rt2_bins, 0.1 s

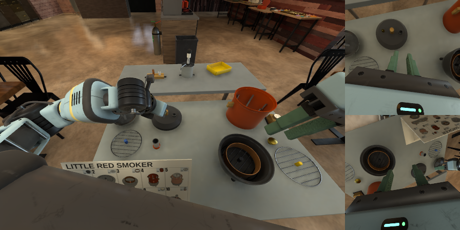R 366 -190 415, 3 33 -94, -19 93 32, 52. L 503 136 264, 55 -14 -82, -24 -97 1, 22. Base. Head 12 49. Camera 182 16 627, 64 14 -75, 21 -98 0

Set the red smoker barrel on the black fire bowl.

0 135 123 126 138 121 135 136 128 128 128 128 128 128 203 128 128 128 128 128
